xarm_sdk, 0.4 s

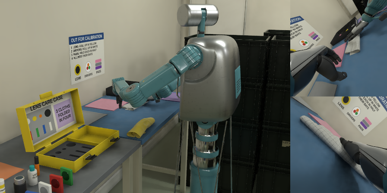R 508 -218 785, 38 0 -92, 92 -1 38, 30, tips 56 104 74, 27 144 97, 4 153 102. L 530 39 887, 13 -22 -97, -51 82 -26, 40, tips 15 -19 124, 21 -74 125, 4 -74 125. Base. Camera -378 1782 1462, 38 -89 -26, -92 -39 1
right.set_servo_cartesian([508.2, -218.1, 785.2, 157.4, -0.3, 89.7])
right.set_gripper_position(263)
right.move_thumb(55.7, 103.8, 74.2)
right.move_index(26.5, 143.7, 96.9)
right.move_middle(4.3, 153.3, 102.3)
left.set_servo_cartesian([529.8, 39.5, 887.4, -165.1, -0.1, -148.3])
left.set_gripper_position(354)
left.move_thumb(14.8, -19.1, 124.2)
left.move_index(21.1, -74.1, 125.2)
left.move_middle(4.2, -74.1, 125.0)
base.move(0.0, 0.0, 0.0)

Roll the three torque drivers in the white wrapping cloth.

right.set_servo_cartesian([508.8, -218.7, 783.1, 157.8, 0.1, 89.6])
right.set_gripper_position(269)
right.move_thumb(56.7, 102.9, 75.5)
right.move_index(26.4, 143.7, 96.9)
left.set_servo_cartesian([530.5, 39.5, 887.4, -165.1, -0.1, -148.3])
left.move_thumb(14.9, -18.9, 124.2)
left.move_middle(4.2, -74.2, 125.0)
base.move(-0.2, -0.1, 0.0)
